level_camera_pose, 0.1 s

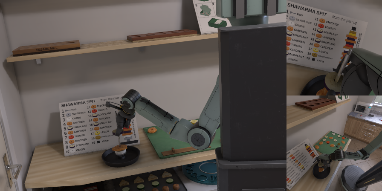R -184 592 1423, -36 93 1, 2 0 100, 29, tips 22 23 132, 21 89 133, 8 53 77, -13 51 68. Base. Camera 1617, -3 28 96, 100 9 0
R454648606464593501502500600029t500500500i500500500m500500500r500500500 B500500500

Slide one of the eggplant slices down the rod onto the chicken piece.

R454659606464593501502500600026t500502500i500497500
